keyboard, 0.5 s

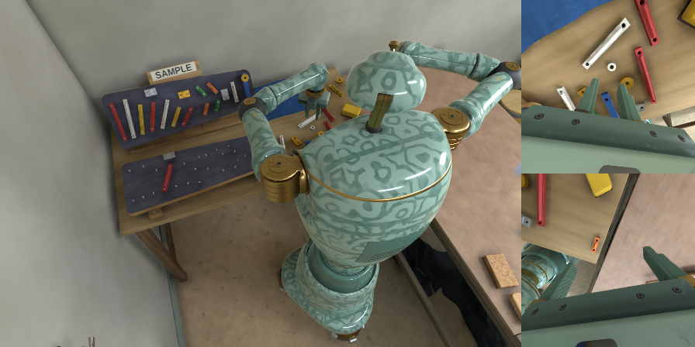R 448 945 931, -1 100 1, 62 0 79, 110. L 159 1027 940, 0 100 -1, 94 -1 -34, 31. Base. Camera 1120, -4 84 54, 100 5 0

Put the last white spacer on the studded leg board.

L> d6 f29 w4
